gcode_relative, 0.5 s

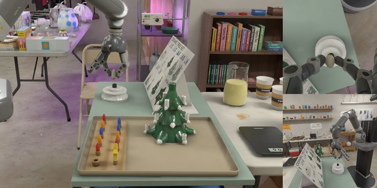R 607 159 134, -4 3 -100, -71 70 5, 17, tips 0 -22 175, 30 108 170, 0 19 178, -30 108 170. Base. Camera 193 -1164 555, 36 86 -36, 93 -38 2

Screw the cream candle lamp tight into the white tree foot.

G91 G1 X8.7 Y21.3 Z-7.3 A0.2 B0.0 C4.1 S2.6
